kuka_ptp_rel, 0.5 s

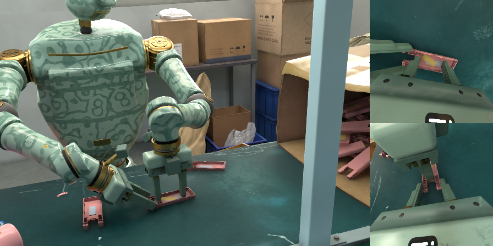R joints 92 7 -89 49 -70 64 -90, 641 77 18, -7 76 -64, 100 9 0, 43. L joints 77 14 -48 71 101 -137 -84, 636 137 14, 1 0 -100, -10 100 0, 54. Torso joints 166. Camera 1409 -29 481, -91 25 -33, 28 96 -5

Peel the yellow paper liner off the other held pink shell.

R: GRIP(33.1)
L: PTP_REL {A1 -0.09, A2 0.00, A3 0.07, A4 0.10, A5 -0.27, A6 0.26, A7 -0.06}
L: GRIP(48.3)
